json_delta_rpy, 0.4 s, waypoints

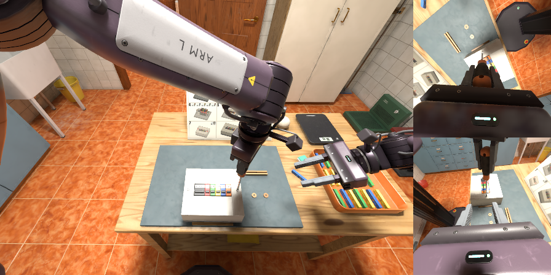R 380 -263 232, 1 86 -51, 100 -1 1, 46. L 403 -104 238, -1 0 -100, -83 56 1, 33. Base. Camera 133 -3 650, 67 1 -74, 1 -100 0

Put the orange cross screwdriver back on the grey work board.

{"right": {"position": {"x": 0.6, "y": -0.2, "z": -0.3}}, "left": {"position": {"x": -0.5, "y": 0.8, "z": 4.2}, "rotation": {"roll": 0.0, "pitch": -0.6, "yaw": 5.1}, "grip": 0.00}, "base": {"forward": 0.1, "left": 0.0, "turn_left": 0.0}}
